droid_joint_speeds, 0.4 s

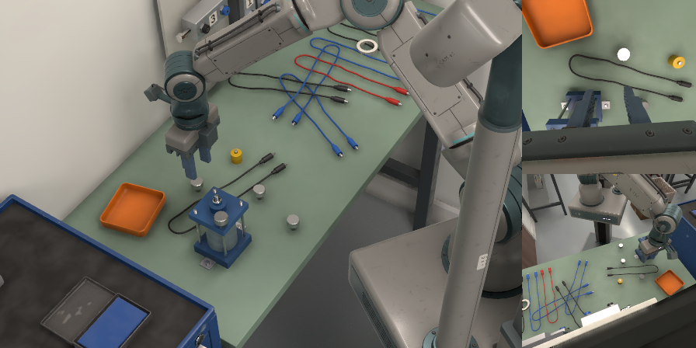R joints -16 49 48 90 -40 61 35, 450 408 125, 0 0 -100, 63 -77 0, 39. Torso joints 514. Base. Camera -678 629 1336, 65 -20 -74, -34 -94 -5

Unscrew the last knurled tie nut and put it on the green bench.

[-0.23, -0.62, -0.23, 0.21, 0.62, 0.06, 1.96, 0.64, -0.003, 0.000, 0.000, 0.000]
